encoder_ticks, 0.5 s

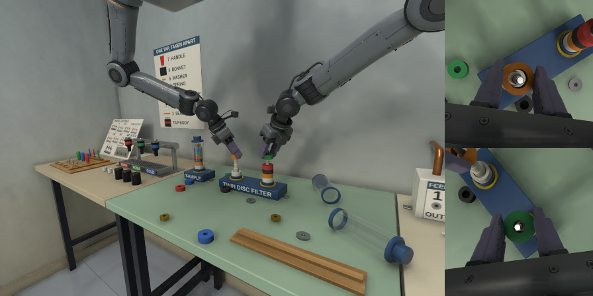R joints 29 40 -84 101 -19 -32 -132, 338 -45 954, 26 46 -85, 87 -50 0, 38. L joints 11 42 -70 103 -5 -40 -136, 339 91 941, 41 -34 -85, -64 -76 0, 38. Torso joints 701. Base. Camera -367 -381 1130, 78 60 -19, 60 -80 -4
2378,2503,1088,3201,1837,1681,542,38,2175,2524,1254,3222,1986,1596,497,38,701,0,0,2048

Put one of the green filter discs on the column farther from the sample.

2365,2486,1075,3154,1875,1704,514,55,2173,2472,1226,3095,2032,1673,463,52,701,0,0,2048
